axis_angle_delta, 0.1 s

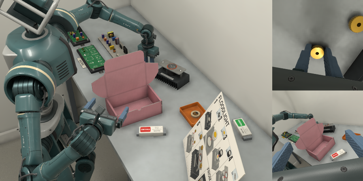R 349 -296 393, 23 97 -12, 96 -25 -12, 110. L 421 496 18, 1 -1 -100, 84 -54 1, 27. Base. Camera 584 -1323 1267, -11 78 -61, 99 8 -7

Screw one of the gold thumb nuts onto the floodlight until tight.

left position: 0.0 -0.1 0.5; rotation: -0.01 0.01 1.00 0.2; gripper: 0.0
base: 0.0 0.0 0.0
